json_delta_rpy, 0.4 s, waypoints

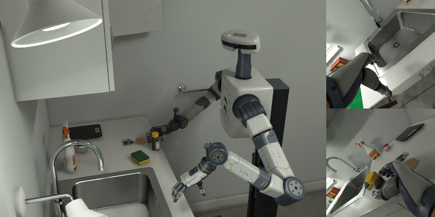R 456 -209 65, 31 93 -17, 95 -32 0, 61, tips 15 9 125, 21 84 125, 4 85 125, -12 86 122, -28 88 109. L 365 402 138, 0 0 -100, -100 0 0, 96, tips 15 12 123, 21 -106 124, 4 -106 125, -13 -107 122, -28 -104 102. Base. Camera 567 1603 1077, -8 -91 -42, -100 9 -2

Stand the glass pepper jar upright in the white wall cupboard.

{"right": {"position": {"x": 1.5, "y": 5.4, "z": -1.0}, "rotation": {"roll": -0.1, "pitch": 0.0, "yaw": 0.0}, "grip": 0.65, "thumb": {"thumb_x": 0.0, "thumb_y": -1.0, "thumb_z": 0.0}, "index": {"index_x": 0.0, "index_y": 1.0, "index_z": 0.0}, "middle": {"middle_x": 0.0, "middle_y": 0.5, "middle_z": 0.0}, "ring": {"ring_x": 0.0, "ring_y": -0.8, "ring_z": 0.0}, "little": {"little_x": 0.0, "little_y": -0.2, "little_z": 0.0}}, "left": {"position": {"x": -0.1, "y": -0.1, "z": 0.0}}, "base": {"forward": 0.0, "left": 0.1, "turn_left": 0.0}}
